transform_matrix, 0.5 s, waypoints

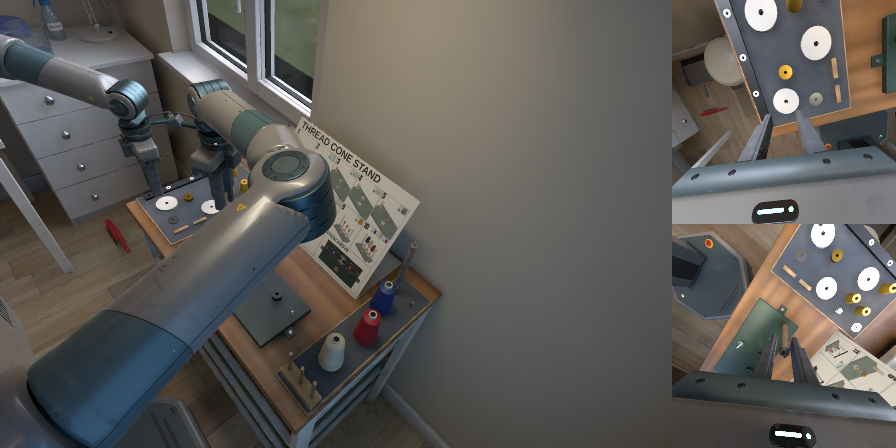R 540 190 176, 0 0 -100, 86 51 0, 25. L 452 436 81, 0 0 -100, -8 -100 0, 43. Base. Camera 269 -418 798, 52 46 -72, 75 -64 13
right matrix: -0.514 0.858 -0.001 0.540 0.858 0.514 -0.001 0.190 0.000 -0.001 -1.000 0.176; gripper: 0.025
left matrix: 0.997 -0.083 0.002 0.452 -0.083 -0.997 0.002 0.436 0.001 -0.002 -1.000 0.081; gripper: 0.043
base: 0.000 0.000 0.000

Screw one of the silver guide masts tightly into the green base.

right matrix: -0.966 -0.259 0.001 0.540 -0.259 0.966 0.003 0.190 -0.002 0.003 -1.000 0.174
left matrix: 0.997 -0.083 0.004 0.453 -0.083 -0.997 0.003 0.437 0.004 -0.004 -1.000 0.081
base: 0.000 0.000 0.001
